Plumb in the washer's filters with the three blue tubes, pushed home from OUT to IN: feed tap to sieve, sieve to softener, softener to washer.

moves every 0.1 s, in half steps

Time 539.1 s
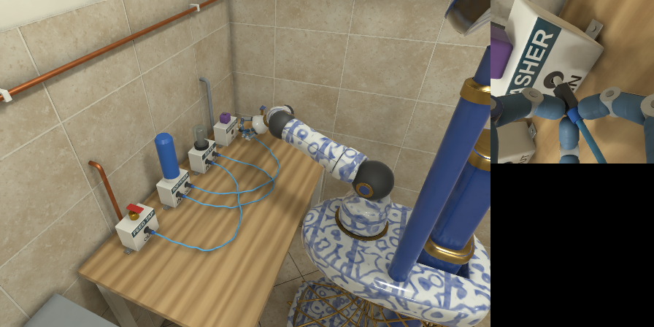C539 R492711574425557534552582476012t500484632i514507631m489503631e528642479

R496502501499490498500
R490506501499482496500e517524520
R488508502499480496500
R490506501499482496500
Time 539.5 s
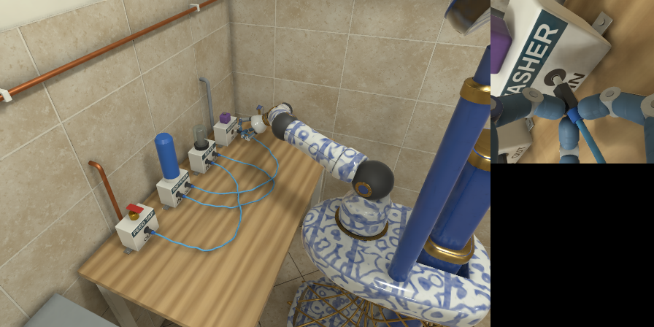C539 R489712574423559524557580482012t500484632i514507631m489503631e531646482

hold
R498500501
Ri495497496
hold
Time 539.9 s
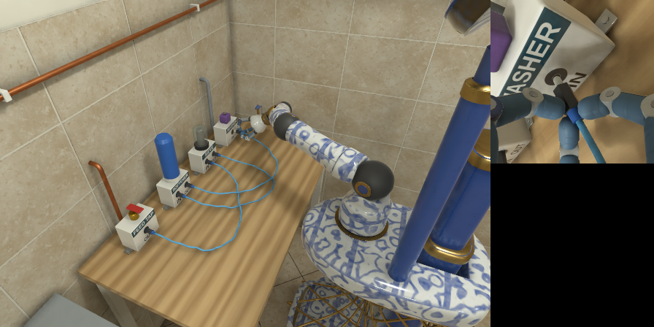C539 R489712574423560522557580483012t500484632i514506631m489503631e532647484

R500500500
R494504500
R487508498
R487508498
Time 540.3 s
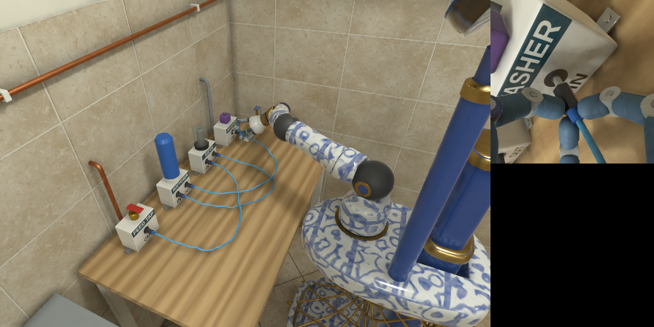C539 R487714574423560522557580483012t500484632i514506631m489503631e532648484

R489506497
R492502501
R492498502
R491496505
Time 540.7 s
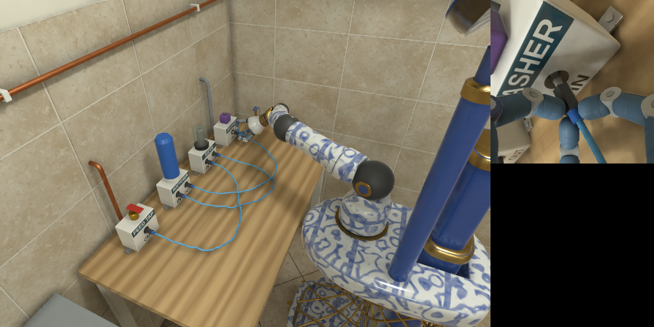C539 R486714574423560522557580483012t500484631i514507631m489503631e532649484

R491496505
hold
hold
R489500504t500502500i493496495m506498497
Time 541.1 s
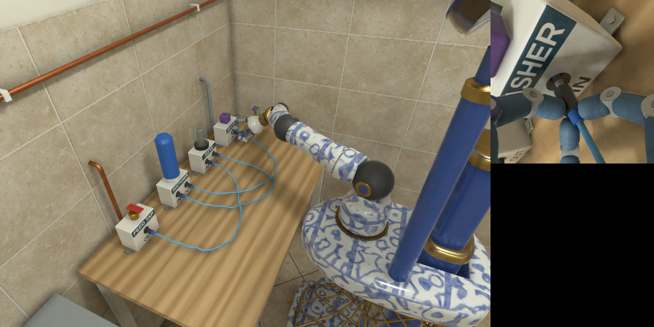C539 R486714575423560522557580483012t500484631i514507631m489504631e533649484

R481498506t500506497i488493490m512494492
R478498505t500510494i483490485m517492487
R474498504m518491487
R470500506t500511492i484491488m518492487
